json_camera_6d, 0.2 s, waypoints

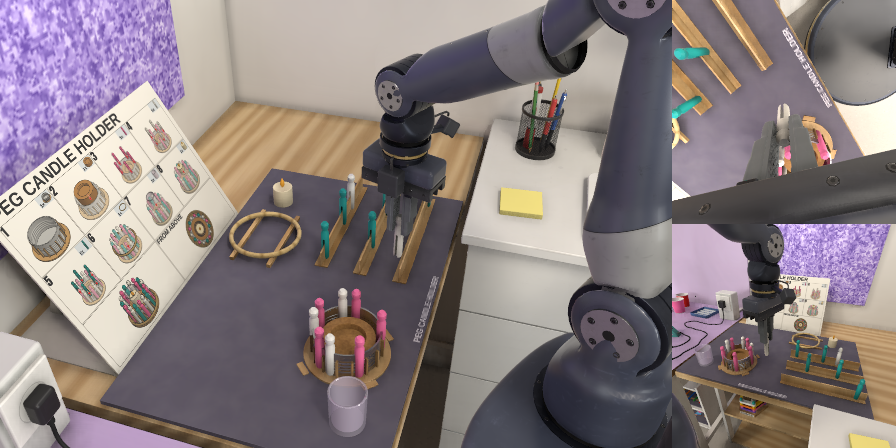R 96 -1 990, 1 79 61, 82 34 -45, 13. Base. Camera 1567, -1 -80 -60
{"arm": {"position": [0.096, -0.001, 0.990], "rotation": [0.567, -0.507, 0.650, 0.824, 0.342, -0.452], "gripper": 0.013}, "base": [0.000, 0.000, 0.000]}

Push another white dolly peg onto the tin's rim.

{"arm": {"position": [0.079, 0.032, 0.948], "rotation": [0.616, -0.476, 0.628, 0.788, 0.373, -0.491], "gripper": 0.010}, "base": [0.000, 0.000, 0.000]}
